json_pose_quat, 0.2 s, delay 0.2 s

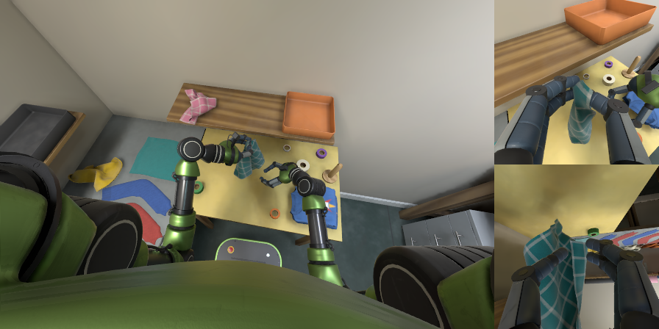R 445 -29 188, 11 74 -66, -99 14 0, 27, tips 0 -22 145, 12 22 146, -12 22 146. L 496 57 356, 74 -47 -47, -60 -79 -15, 0, tips 0 3 141, 12 -4 144, -12 -5 145. Base. Camera 95 8 957, 45 6 -89, 13 -99 0
{"right": {"position": [0.445, -0.029, 0.188], "rotation": [0.313, -0.597, 0.688, 0.268], "gripper": 0.027, "thumb": [0.000, -0.022, 0.145], "index": [0.012, 0.022, 0.146], "middle": [-0.012, 0.022, 0.146]}, "left": {"position": [0.496, 0.057, 0.356], "rotation": [0.101, 0.799, -0.310, 0.505], "gripper": 0.000, "thumb": [0.000, 0.003, 0.141], "index": [0.012, -0.004, 0.144], "middle": [-0.012, -0.005, 0.145]}, "base": [0.000, 0.000, 0.000]}

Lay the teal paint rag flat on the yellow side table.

{"right": {"position": [0.459, -0.014, 0.180], "rotation": [0.291, -0.636, 0.657, 0.282], "gripper": 0.023, "thumb": [0.000, -0.022, 0.146], "index": [0.012, 0.021, 0.147], "middle": [-0.012, 0.021, 0.147]}, "left": {"position": [0.497, 0.051, 0.356], "rotation": [0.121, 0.787, -0.341, 0.500], "thumb": [0.000, -0.011, 0.134], "index": [0.012, 0.008, 0.138], "middle": [-0.012, 0.008, 0.139]}, "base": [0.000, 0.000, 0.001]}
